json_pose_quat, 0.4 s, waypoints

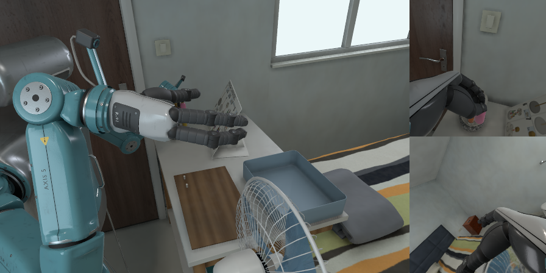R 521 -299 641, 86 48 -18, 48 -87 -6, 96, tips 15 -12 123, 21 106 124, 4 106 125. L 397 668 268, 54 53 -65, 70 -72 0, 9, tips 15 -36 124, 24 -60 125, 6 -59 125. Base. Camera 507 -663 805, 0 87 -50, 100 -3 -5
{"right": {"position": [0.521, -0.299, 0.641], "rotation": [0.182, -0.748, -0.173, -0.614], "gripper": 0.096, "thumb": [0.015, -0.012, 0.123], "index": [0.021, 0.106, 0.124], "middle": [0.004, 0.106, 0.125]}, "left": {"position": [0.397, 0.668, 0.268], "rotation": [0.158, -0.842, -0.341, -0.387], "gripper": 0.009, "thumb": [0.015, -0.036, 0.124], "index": [0.024, -0.060, 0.125], "middle": [0.006, -0.059, 0.125]}, "base": [0.000, 0.000, 0.000]}

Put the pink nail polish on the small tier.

{"right": {"position": [0.520, -0.299, 0.641]}, "left": {"position": [0.359, 0.792, 0.317], "rotation": [0.178, -0.823, -0.381, -0.382], "gripper": 0.000, "thumb": [0.016, -0.048, 0.120], "index": [0.023, -0.054, 0.123], "middle": [0.006, -0.053, 0.123]}}
